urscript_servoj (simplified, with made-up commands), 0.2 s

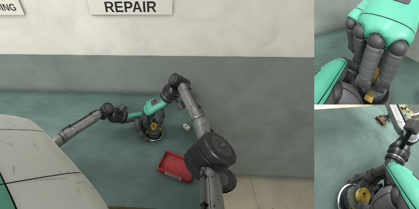R joints 80 13 -58 35 95 -89 -87, 611 -92 65, 0 0 -100, -24 97 0, 28, tips 14 24 124, 24 67 126, 6 66 125, -10 40 62, -21 40 56. L joints 69 7 -65 39 109 -49 -12, 616 -82 14, -37 -60 -71, -85 52 0, 47, tips 16 -6 124, 16 -91 126, 6 -45 63, -10 -43 56, -22 -42 51. Torso joints 241. Base. Camera 41 -168 687, 75 8 -66, 8 -100 -2
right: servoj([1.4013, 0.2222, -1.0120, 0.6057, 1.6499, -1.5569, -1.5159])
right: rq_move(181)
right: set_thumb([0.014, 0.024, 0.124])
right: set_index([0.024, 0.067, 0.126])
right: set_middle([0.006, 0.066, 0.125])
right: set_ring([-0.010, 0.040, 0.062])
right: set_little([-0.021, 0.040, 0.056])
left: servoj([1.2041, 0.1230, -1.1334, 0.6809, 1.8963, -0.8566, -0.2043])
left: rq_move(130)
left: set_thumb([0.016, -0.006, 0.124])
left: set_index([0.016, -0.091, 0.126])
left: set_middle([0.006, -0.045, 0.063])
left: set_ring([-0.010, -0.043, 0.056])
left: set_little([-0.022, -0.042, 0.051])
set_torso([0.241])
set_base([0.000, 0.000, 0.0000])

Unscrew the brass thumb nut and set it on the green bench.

right: servoj([1.3122, 0.3634, -0.9910, 0.8933, 1.6043, -1.4037, -1.1857])
right: rq_move(166)
right: set_thumb([0.015, 0.021, 0.124])
right: set_index([0.024, 0.072, 0.126])
right: set_middle([0.006, 0.071, 0.125])
right: set_ring([-0.010, 0.040, 0.063])
right: set_little([-0.021, 0.040, 0.057])
left: servoj([1.2056, 0.1222, -1.1346, 0.6807, 1.8951, -0.8569, -0.2019])
left: rq_move(170)
left: set_thumb([0.017, -0.033, 0.121])
left: set_index([0.017, -0.064, 0.125])
left: set_middle([0.006, -0.044, 0.063])
left: set_ring([-0.011, -0.042, 0.056])
left: set_little([-0.021, -0.042, 0.050])
set_base([0.000, 0.000, -0.0001])
